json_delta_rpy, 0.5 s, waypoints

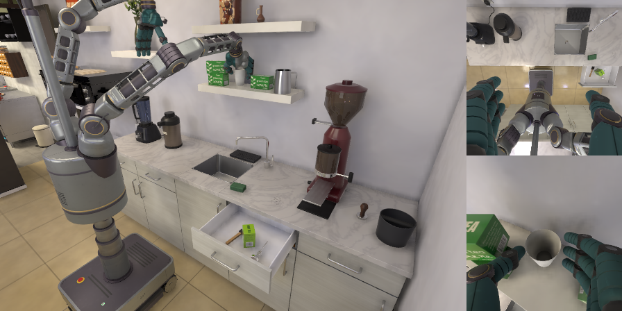R 1011 -394 1581, 71 37 -60, 45 -89 -2, 94, tips 0 -62 232, 37 60 235, 0 60 235, -37 60 235. L 549 -74 1728, 0 0 -100, 0 -100 0, 202, tips 0 120 232, 37 -117 234, 0 -117 234, -37 -117 234. Camera -508 -1427 1816, 73 53 -44, 58 -81 -2

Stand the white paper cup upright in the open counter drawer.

{"right": {"position": {"x": 6.9, "y": 2.6, "z": -2.0}, "rotation": {"roll": -0.2, "pitch": -0.7, "yaw": -0.5}, "thumb": {"thumb_x": 0.0, "thumb_y": -0.1, "thumb_z": 0.1}, "index": {"index_x": 0.0, "index_y": -0.1, "index_z": 0.1}, "middle": {"middle_x": 0.0, "middle_y": -0.1, "middle_z": 0.1}, "ring": {"ring_x": 0.0, "ring_y": -0.1, "ring_z": 0.1}}, "left": {"position": {"x": -1.1, "y": 0.1, "z": 0.4}, "rotation": {"roll": 0.0, "pitch": 0.1, "yaw": 0.0}}}
